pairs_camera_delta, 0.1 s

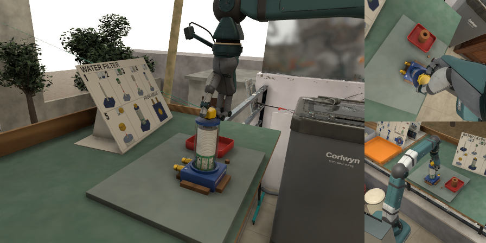R 59 -15 561, -43 89 -17, 51 39 77, 25, tips 14 28 126, 23 66 96, 5 69 102. Base. Camera 351, 4 -95 -32

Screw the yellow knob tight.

position x=-1 y=+0 z=+2 rotation rx=-0.9 ry=+23.5 rz=+8.0 grip=-15 thumb thumb_x=+1 thumb_y=+13 thumb_z=-3 index index_x=+0 index_y=-1 index_z=+0 middle middle_x=+0 middle_y=-1 middle_z=+0 | base forward=+0 left=+0 turn_left=+0.0
